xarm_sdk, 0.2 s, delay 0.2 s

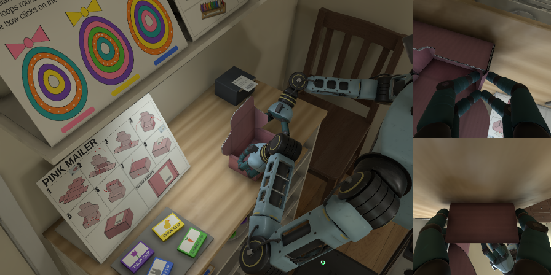R 460 -76 36, -1 82 -57, -100 -1 0, 112, tips 19 -64 132, 19 64 131, -19 66 131, -19 -67 130. L 446 80 67, 58 -11 -81, -17 95 -25, 7, tips 18 13 130, 19 -11 130, -19 -8 129, -19 5 129. Base. Camera 46 809 1066, 41 -54 -73, -80 -60 -1
right.set_servo_cartesian([459.9, -75.9, 35.6, -179.6, 55.1, -88.8])
right.set_gripper_position(850)
right.move_thumb(19.0, -64.4, 131.9)
right.move_index(18.6, 64.2, 131.5)
right.move_middle(-18.6, 66.0, 130.8)
right.move_ring(-18.6, -67.4, 130.2)
left.set_servo_cartesian([445.8, 79.7, 66.7, -162.8, 32.3, -160.7])
left.set_gripper_position(54)
left.move_thumb(18.4, 12.7, 130.0)
left.move_index(18.6, -10.6, 130.2)
left.move_middle(-18.6, -8.4, 129.0)
left.move_ring(-18.6, 4.6, 128.8)
base.move(0.0, 0.0, 0.0)

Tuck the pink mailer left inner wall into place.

right.set_servo_cartesian([460.2, -75.9, 35.3, -179.6, 55.1, -88.8])
right.move_thumb(19.0, -64.5, 131.7)
right.move_index(18.6, 63.8, 131.6)
right.move_middle(-18.6, 64.3, 131.5)
right.move_ring(-18.6, -65.2, 131.1)
left.set_servo_cartesian([446.8, 80.8, 62.0, -162.7, 32.3, -160.4])
left.set_gripper_position(0)
left.move_thumb(19.2, 4.3, 126.8)
left.move_index(16.6, 5.6, 122.6)
left.move_middle(-18.6, 2.0, 123.6)
left.move_ring(-18.6, -5.1, 123.1)
base.move(0.0, 0.1, 0.0)
